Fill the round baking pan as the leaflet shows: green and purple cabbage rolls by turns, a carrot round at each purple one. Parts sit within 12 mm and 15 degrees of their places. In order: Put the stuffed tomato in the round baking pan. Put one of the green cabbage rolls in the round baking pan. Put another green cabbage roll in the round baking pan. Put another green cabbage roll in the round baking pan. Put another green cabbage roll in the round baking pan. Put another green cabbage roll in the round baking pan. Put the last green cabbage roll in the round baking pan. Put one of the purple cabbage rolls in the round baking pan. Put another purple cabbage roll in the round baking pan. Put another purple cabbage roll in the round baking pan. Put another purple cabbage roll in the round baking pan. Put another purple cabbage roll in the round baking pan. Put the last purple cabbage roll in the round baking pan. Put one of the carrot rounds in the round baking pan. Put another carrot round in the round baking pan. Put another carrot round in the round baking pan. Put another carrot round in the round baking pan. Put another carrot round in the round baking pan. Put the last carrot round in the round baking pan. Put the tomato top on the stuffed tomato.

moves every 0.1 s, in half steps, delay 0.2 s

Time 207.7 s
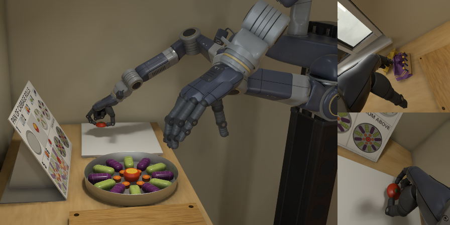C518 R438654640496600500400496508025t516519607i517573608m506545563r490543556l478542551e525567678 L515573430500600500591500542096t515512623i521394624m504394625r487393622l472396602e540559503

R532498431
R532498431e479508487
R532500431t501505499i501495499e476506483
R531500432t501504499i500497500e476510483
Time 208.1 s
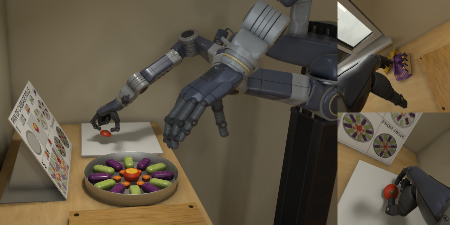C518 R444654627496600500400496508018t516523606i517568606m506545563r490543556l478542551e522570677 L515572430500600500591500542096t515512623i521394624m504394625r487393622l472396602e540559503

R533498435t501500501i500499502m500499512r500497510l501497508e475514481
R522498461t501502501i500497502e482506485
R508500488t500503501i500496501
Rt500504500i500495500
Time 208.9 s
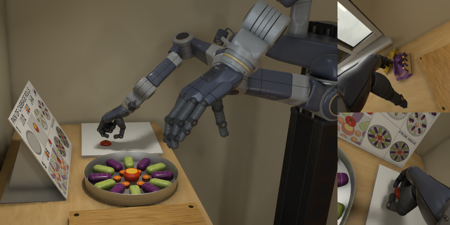C518 R450655614496600500400496508005t517531607i518559608m506544574r490540566l479539559e518571673 L515573430500600500591500542096t515512623i521394624m504394625r487393622l472396602e540560503

Rt501503500i501495500
Rt501504500i501495500
Rt500504500i501496500
hold
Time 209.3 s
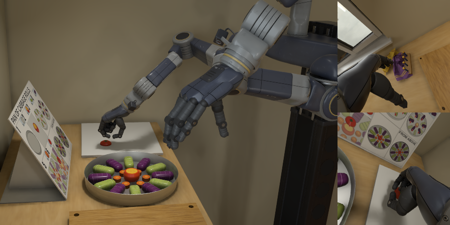C518 R450654614496600500400496508000t518534607i519554608m506544574r490540566l479539559e518571673 L515573430500600500591500542096t515512623i521394624m504394625r487393622l472396602e540560503

R502496501t500496499i499510499
R499488508t499487500i498516500
R496480518t498480502i496524500
R489478532t498482503i497519502
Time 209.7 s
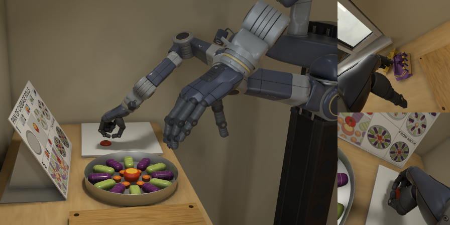C518 R450654615496600500400496508005t518532606i519560608m506544575r490540566l479539559e518571673 L515573430500600500591500542096t515512623i521394624m504394625r487393622l472396602e540560503

R484484541t499489501
R482494547t499495500i499505501e514490509
R483502543e509492505
R488504530
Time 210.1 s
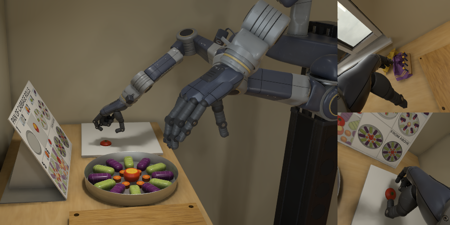C518 R446651623497600500400497508032t516514609i516579610m506544575r490540566l479539559e522567676 L515572430500600500591500542096t515512623i521394624m504394625r487393622l472396602e540560503

R494504517
R500502506500500500500
hold
R503498499
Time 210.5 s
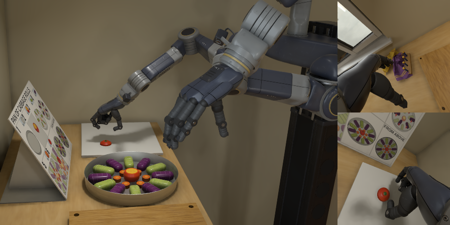C518 R444652628497600500400497508033t515514608i515580610m506544575r490540566l479539559e523567677 L515573430500600500591500542096t515512623i521394624m504394625r487393622l472396602e540560503

hold
R503500499
R501510498
R501524498
R499540496
R497550497e482538490
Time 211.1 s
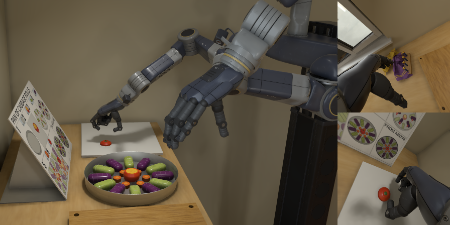C518 R444655628497600500400497507033t515514608i515580610m506544575r490540566l479539559e523570677 L515573430500600500591500542096t515512623i521394624m504394625r487393622l472396602e540560503

R499550497
R503542499
R504528499
R503514499
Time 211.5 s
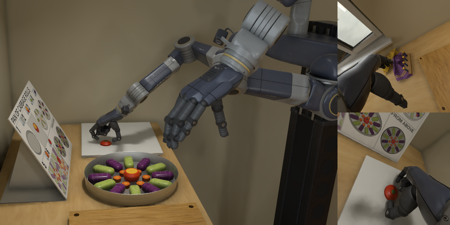C518 R443667627497600500400497507033t515514608i515580610m506544575r490540566l479539559e521578676 L515573430500600500591500542096t515512623i521394624m504394625r487393622l472396602e540559503

R502506501
hold
Rt501499502
hold
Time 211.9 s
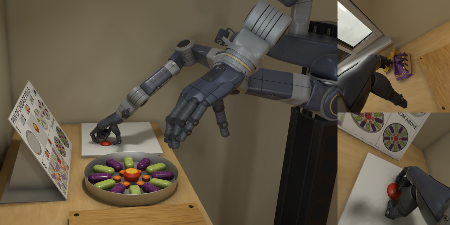C518 R443667627497600500400497507032t515514608i515580610m506544575r490540566l479539559e520579675 L516573430500600500591500542096t515512623i521394624m504394625r487393622l472396602e540560503

Rt502505499i501495498
hold
hold
Rt501505500i501495500
Rt501506500i500495500
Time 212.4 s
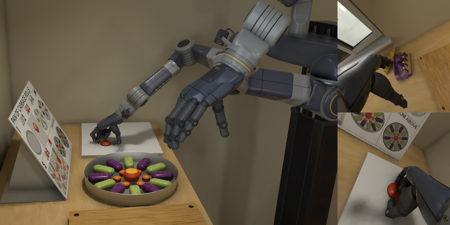C518 R444667627497600500400497507028t516517607i516575608m506544575r490540566l479539559e520579675 L516573430500600500591500542096t515512623i521394624m504394625r487393622l472396602e540560503

Ri500495500
Rt500501500i500499499
Rt501504499i501496498m500500498r500500499l500501499
Rt501506499i501494498m500500497r500500497l501500497
Ri501494498m500500497
Rm500500497r500500497l501500497
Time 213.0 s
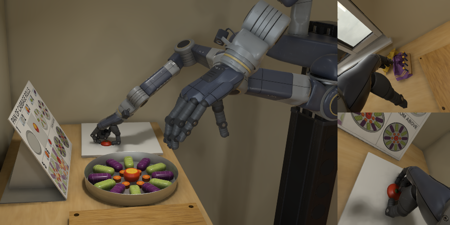C518 R444667627497600500400497507025t516518607i517573608m506544574r490540565l479539559e520579675 L516573430500600500591500542096t515512623i521394624m504394625r487393622l472396602e540560503

Rm500500497r500500497
Rm500500497l500500498
Rm500500497r500500497l500500498
R500500500
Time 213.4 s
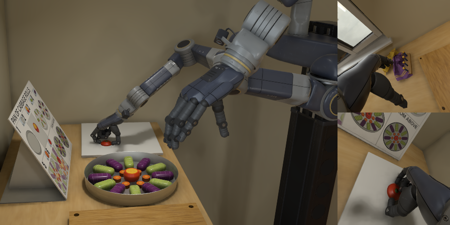C518 R444667627497600500400497507025t516518607i517573608m506544569r490540561l479539555e520579675 L516573430500600500591500542096t515512623i521394624m504394625r487393622l472396602e540560503

Rm500500497r500501497l500501498
hold
R500498500m500500497r500501498l500501498
hold
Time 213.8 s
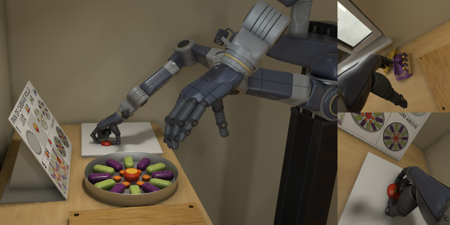C518 R443667627497600500400497507025t516519607i517573608m506544566r490540558l479540553e520579675 L515573430500600500591500542096t515512623i521394624m504394625r487393622l472396602e540560503

hold
R502498501m500501498r500501499l500501499
hold
hold
Rr499502499
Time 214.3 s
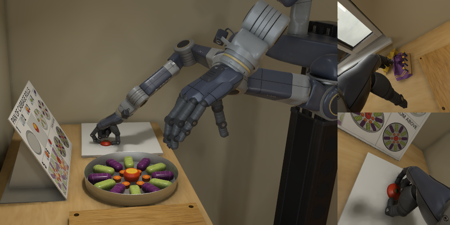C518 R443667627497600500400497507025t517519607i517573608m507544563r490541557l478541551e521579676 L515573430500600500591500542096t515512623i521394624m504394625r487393622l472396602e540560503

hold
hold
R504500501
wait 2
R503496499
R503490499t499505498
R503478497
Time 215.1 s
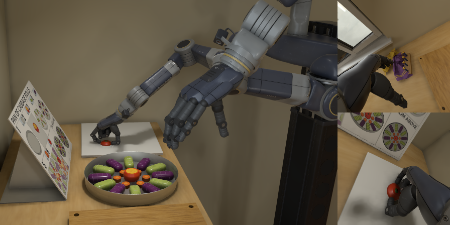C518 R443667627497600500400497508025t517519607i517573608m507545562r490543556l478541551e521579676 L515573430500600500591500542096t515512623i521394624m504394625r487393622l472396602e540559503

R504470495
R506462489e497472497
R510458482e494468494
R516464472
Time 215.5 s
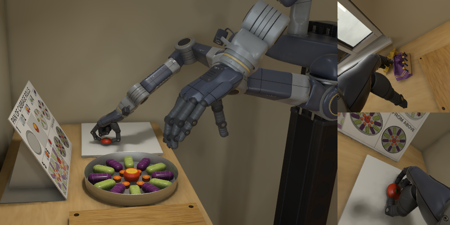C518 R444661626497600500400497508025t516519607i517573608m507545562r490543556l478541551e521575676 L515573430500600500591500542096t515512623i521394624m504394625r487393622l472396602e540560503

R519472464
R522484455
R524492447e477502482
R529496440e470504475
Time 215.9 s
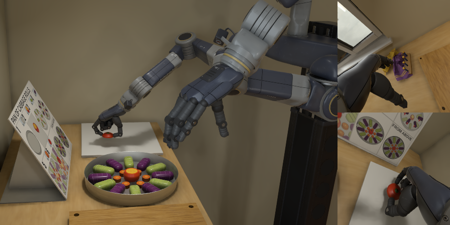C518 R447655620496600500400496508025t516519607i517573608m507545562r490543556l478541551e520572675 L515573430500600500591500542096t515512623i521394624m504394625r487393622l472396602e540560503

R531498432e467510472
R534500431
R533500433
R531498432e463514460
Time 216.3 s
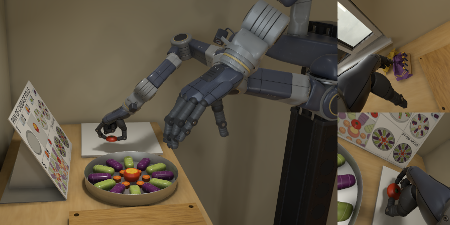C518 R453655606497600500400497508025t516519607i517573608m507545562r490543556l478541551e513574669 L515573430500600500591500542096t515512623i521394624m504394625r487393622l472396602e540560503

R533498433e460512455
R531498432e463514454
R533500433e463514447
R533500433
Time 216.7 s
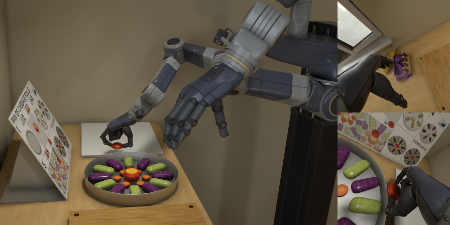C518 R461655589496600500400496508025t516519607i517573608m507545562r490543556l478541551e506577660 L515573430500600500591500542096t515512623i521394624m504394625r487393622l472396602e540560503

R531498432
R533498435e469516441
R533500435e471514435
R529500440e476510441
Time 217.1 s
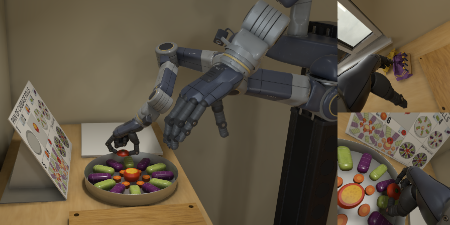C518 R468655575496600500400496508025t516519607i517573608m507545562r490543556l478541551e499581648 L515573430500600500591500542096t515512623i521394624m504394625r487393622l472396602e540560503

R524498447
R521500456t498505498
R518504466
R515508475
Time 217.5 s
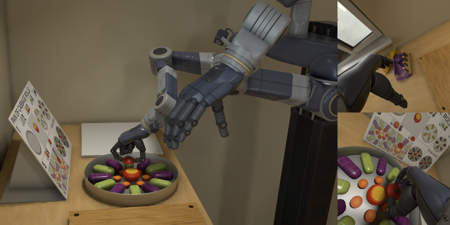C518 R473655564497600500400497508025t516519607i517573608m507545562r490543556l478541551e494584636 L515573430500600500591500542096t515512623i521394624m504394625r487393622l472396602e540560503

R511514480
R508518490
R503518497
R503512499e499502491
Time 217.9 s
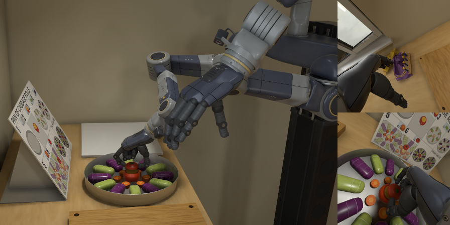C518 R476658558497600500400497508025t515519607i517573608m507545562r490543556l478541551e493587631 L516573430500600500591500542096t515512623i521394624m504394625r487393622l472396602e540560503

R502506501
R502502501
hold
hold
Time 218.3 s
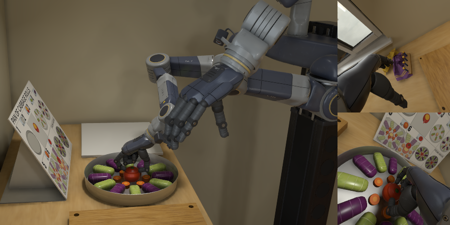C518 R476660558496600500400496508025t515519607i517573608m507545562r490543556l478541551e493587630 L515573430500600500591500542096t515512623i521394624m504394625r487393622l472396602e540560503

hold
hold
R501502503
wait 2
R501500503t501503499i501495499
R501498503t500501500i500498500
R502496501t500499500i500501500
R502494501t499498500i500502500
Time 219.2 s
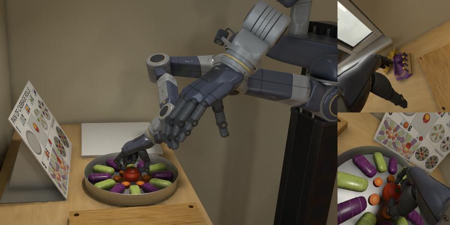C518 R476660558497600500400497507025t515519607i517573608m507545562r490543556l478541551e493587631 L516573430500600500591500542096t515512623i521394624m504394625r487393622l472396602e540560503

R502488501t498496502i499504500
R502482501t499494504i499507504m500499503r500499502l500499501
R504470501m500499507r501497503l501498505
R507454504t501497502i499504503m500498507r500499505l500499504
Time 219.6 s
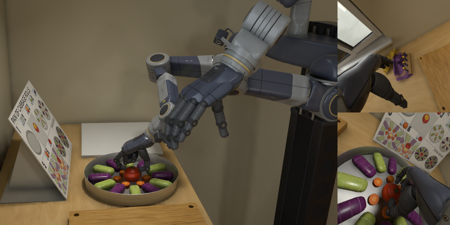C518 R476659558497600500400497508029t514516608i516576608m507545562r490543556l478541551e493586631 L515573430500600500591500542096t515512623i521394624m504394625r487393622l472396602e540560503

R516438510m500499507r500499503l500499503e499462508
R527428513m500500505r500501505l501499504
R540426520m500501504r500499505l501499504
R550430527r500499505l501500504
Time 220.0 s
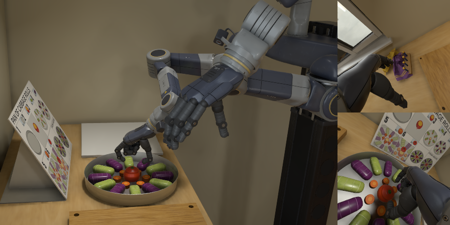C518 R479645560496600500400496508035t515512611i515581612m507543572r490541561l478539556e493579634 L515573430500600500591500542096t515512623i521394624m504394625r487393622l472396602e540559503

R557444532r500500502e506468521
R561460533r500500501
R554474529
R542486520
